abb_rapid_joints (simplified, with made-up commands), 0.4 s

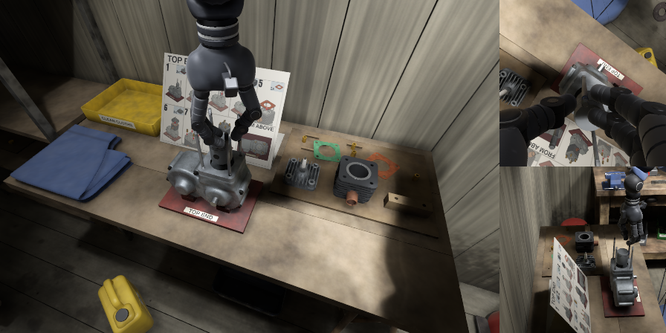R joints 127 9 -95 120 -71 31 90, 501 142 285, -1 0 -100, -41 91 1, 14, tips 0 -19 177, 15 18 178, -15 17 178. Torso joints 611. Base. Camera 133 15 606, 66 15 -74, 21 -98 0
MoveAbsJ [126.5,9.2,-95.3,119.6,-71.2,31.5,90.2], v10, fine, tool0;
g_MoveTo 13.5;
Set_thumb [0.0,-18.6,176.7];
Set_index [15.2,17.7,178.0];
Set_middle [-15.2,17.0,177.6];
Set_torso [610.8];
Set_base [0.0,0.0,0.0];

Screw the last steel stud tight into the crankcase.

MoveAbsJ [129.2,8.4,-97.8,119.7,-67.5,32.5,44.7], v30, fine, tool0;
Set_thumb [0.0,-18.2,176.8];
Set_index [15.2,18.3,178.2];
Set_middle [-15.2,16.3,177.8];
Set_base [0.0,0.2,0.0];
